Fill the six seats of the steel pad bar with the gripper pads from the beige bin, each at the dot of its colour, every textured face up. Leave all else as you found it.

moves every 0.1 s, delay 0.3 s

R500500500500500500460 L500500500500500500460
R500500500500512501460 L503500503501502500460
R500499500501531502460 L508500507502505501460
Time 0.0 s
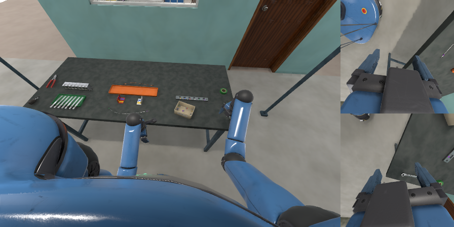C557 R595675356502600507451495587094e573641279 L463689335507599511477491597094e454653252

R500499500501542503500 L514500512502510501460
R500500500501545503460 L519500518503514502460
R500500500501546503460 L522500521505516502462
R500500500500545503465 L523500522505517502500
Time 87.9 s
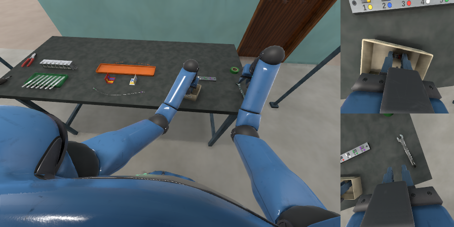C557 R607621386513590542595500470025e581619303 L535651398512595530593500464026e489625317

L500498502511500496500
L500499502507500498500
hold
hold
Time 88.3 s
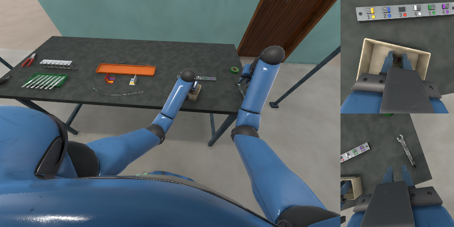C557 R607621386513590542595500470025e581619303 L536650399519585550593500464026e485634309

L500500500500500500487
hold
hold
hold
L500500499500500500493
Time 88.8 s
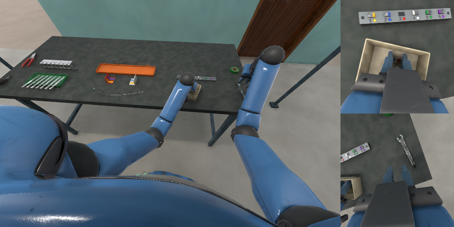C557 R607621386513590542595500470025e581619303 L536650400521581555593500464026e484636306

hold
hold
hold
L500490500499499500500
L500479501499498500500
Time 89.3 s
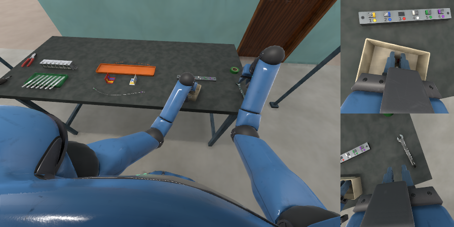C557 R607621386513590542595500470025e581619303 L536650400521581555593500464017e484636306

L502469504500497500500
L503465509500495500500
L507474522500493500500
L511487534500491500500
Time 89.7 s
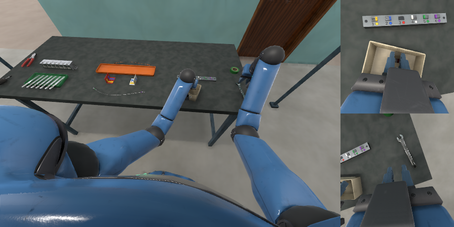C557 R607621386513590542595500470025e581619303 L536644400520581555594500466017e485634308

L513498541500490500500
L513505543501491500500
L512511540501492500500
L511516535501493500500
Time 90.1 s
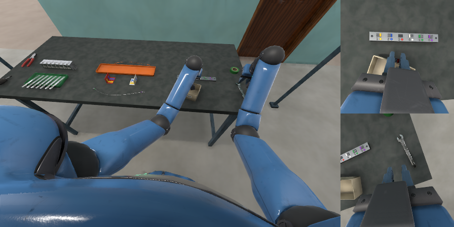C557 R607621386513590542595500470025e581619303 L540635412513582556597500477017e492624317

L509518528501495500500
L506519519501496499500
L503514510
hold
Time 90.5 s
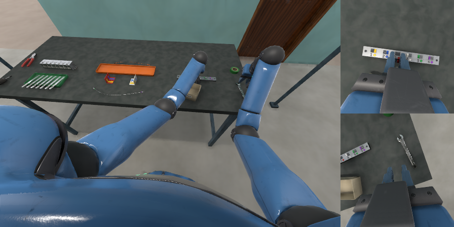C557 R607621386513590542595500470025e581619303 L545641429506582558599501489017e498607327

hold
L499500500
hold
L500500500
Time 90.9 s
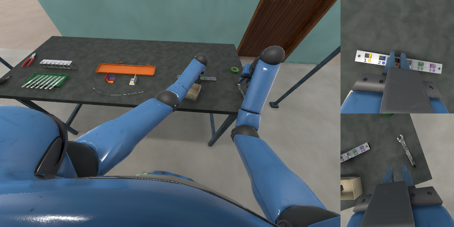C557 R607621386513590542595500470025e581619302 L546645433505581558600500492017e500599331

L500503500499500501500
L500507500497500501500
L500508500497500500500
L500506500
